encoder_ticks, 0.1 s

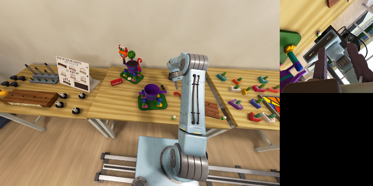R joints 3 53 4 76 -61 124 -15, 544 -60 141, -72 -26 -64, -15 -84 51, 35. Torso joints 511. Base. Camera 16 192 693, 63 6 -78, 10 -100 0
2083,2649,2094,2914,1352,3455,1876,35,511,0,0,2048

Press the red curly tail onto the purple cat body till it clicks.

2077,2672,2098,2908,1314,3449,1791,35,511,0,0,2048
